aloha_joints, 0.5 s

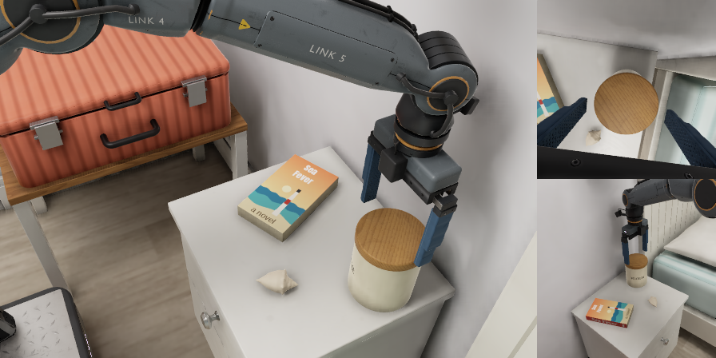R joints 21 56 57 0 68 -21, 814 -282 168, -1 0 -100, 0 -100 0, 128. Torso joints 444. Camera 401 -666 801, 32 63 -71, 89 -45 0
[0.374, 0.973, 0.996, 0.000, 1.178, -0.373, 1.00, 0.444]

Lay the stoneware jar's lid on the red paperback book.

[0.372, 1.009, 1.005, 0.000, 1.132, -0.372, 1.00, 0.444]
